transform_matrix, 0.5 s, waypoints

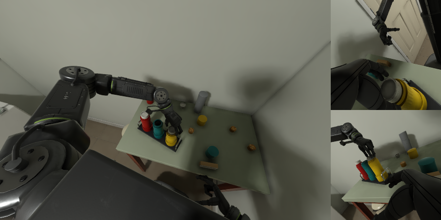R 198 -87 102, -17 92 -34, 98 18 0, 77, tips 13 -6 105, 20 84 105, 5 84 105, -8 34 55, -18 32 50. L 393 106 160, -1 1 -100, 35 94 0, 59, tips 12 -3 105, 20 -74 105, 5 -75 105, -9 -34 50, -18 -34 45. Base. Head 23 52. Camera 121 30 676, 57 24 -78, 39 -92 0
right matrix: -0.060 0.984 -0.166 0.198 0.339 0.177 0.924 -0.087 0.939 -0.001 -0.344 0.102; gripper: 0.077; thumb: 0.013 -0.006 0.105; index: 0.020 0.084 0.105; middle: 0.005 0.084 0.105; ring: -0.008 0.034 0.055; little: -0.018 0.032 0.050
left matrix: -0.938 0.348 -0.014 0.393 0.347 0.938 0.007 0.106 0.015 0.001 -1.000 0.160; gripper: 0.059; thumb: 0.012 -0.003 0.105; index: 0.020 -0.074 0.105; middle: 0.005 -0.075 0.105; ring: -0.009 -0.034 0.050; little: -0.018 -0.034 0.045
base: 0.000 0.000 0.000
head: 0.400 0.900

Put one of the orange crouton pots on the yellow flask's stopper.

right matrix: -0.057 0.985 -0.165 0.197 0.341 0.175 0.924 -0.087 0.938 -0.003 -0.346 0.103; thumb: 0.013 -0.006 0.104; ring: -0.008 0.034 0.054
left matrix: -0.938 0.346 0.001 0.402 0.346 0.938 0.005 0.096 0.001 0.006 -1.000 0.178; gripper: 0.058; thumb: 0.012 -0.004 0.105; index: 0.020 -0.075 0.105; middle: 0.006 -0.074 0.105; ring: -0.009 -0.034 0.054; little: -0.018 -0.032 0.049
base: 0.000 -0.001 -0.001
head: 0.396 0.899
